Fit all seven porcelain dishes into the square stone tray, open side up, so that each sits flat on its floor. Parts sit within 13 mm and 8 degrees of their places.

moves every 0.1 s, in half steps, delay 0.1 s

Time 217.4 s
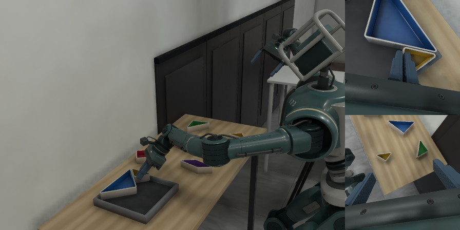C523 R600630697432567471436464568110e671660707 L457697572438577484474499597003e526641516

hold
L500502500500500500515
hold
hold
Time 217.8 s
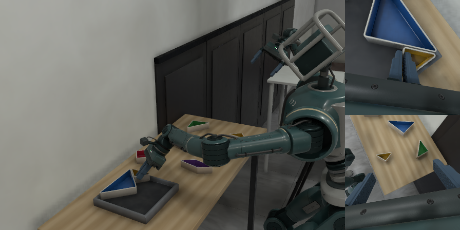C523 R600630697432567471436464568110e671660707 L457698572438577484474499597013e526641517

hold
L500496500
L500480500
L499460503
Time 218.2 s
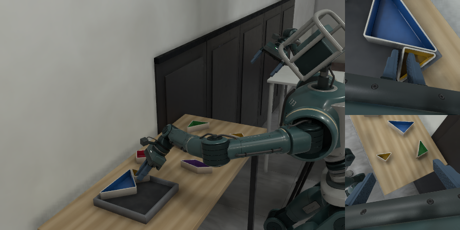C523 R600630697432567471436464568110e671660707 L457696572438577484474499597018e526641516

L501442519500502500500
L506436542500504500500
L512456571499508503500
L514480592499510503500
